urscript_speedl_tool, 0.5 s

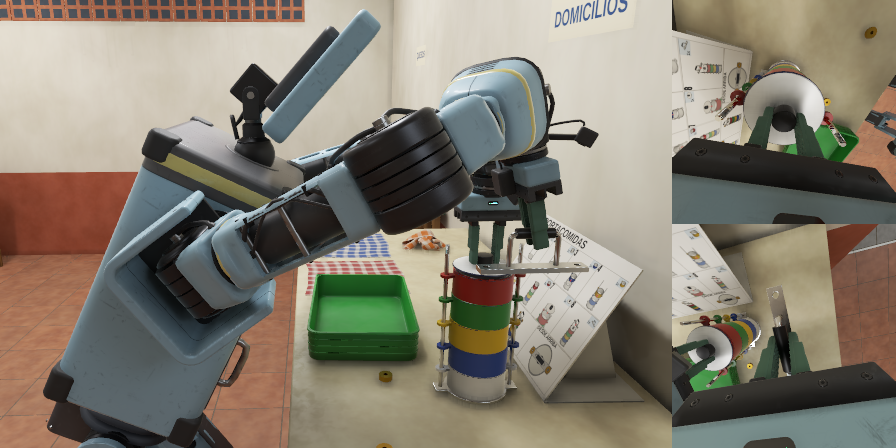R 293 216 745, 24 97 1, 6 0 -100, 15. L 274 307 934, 0 100 0, -100 0 -8, 30. Base. Camera 580, 0 25 97, 100 0 0

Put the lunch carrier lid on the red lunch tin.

speedl(in_tool([0.000, 0.000, 0.000, 0.00, 0.00, 0.00]), a=5) # right
rq_move(255) # right
speedl(in_tool([0.000, 0.000, 0.019, 0.00, 0.00, 0.00]), a=5) # left
rq_move(254) # left
set_base([0.000, 0.000, 0.000])
